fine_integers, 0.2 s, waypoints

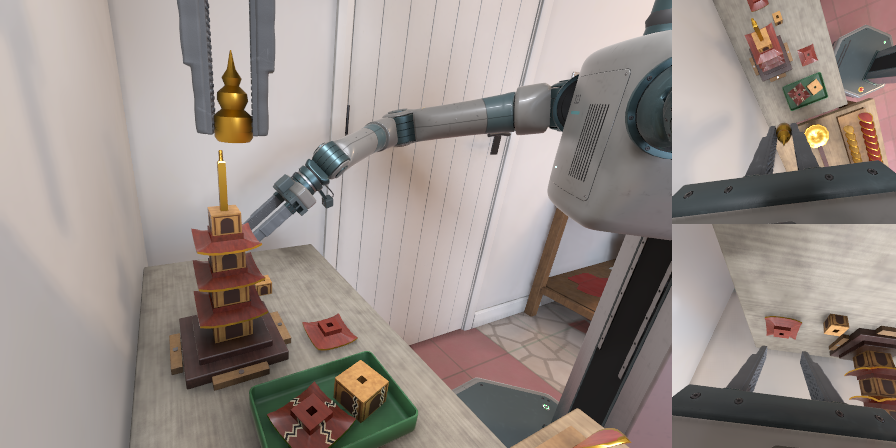R 757 92 91, 58 50 -64, -65 76 0, 62. L 543 487 377, 0 1 -100, -88 -47 0, 26. Base. Camera 404 718 396, 22 -91 -35, -96 -26 6
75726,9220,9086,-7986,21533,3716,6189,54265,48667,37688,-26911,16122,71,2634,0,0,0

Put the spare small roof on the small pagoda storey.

76635,8677,8659,-7963,21528,3684,6189,54224,48662,37719,-26917,16124,69,43,2,-12,1
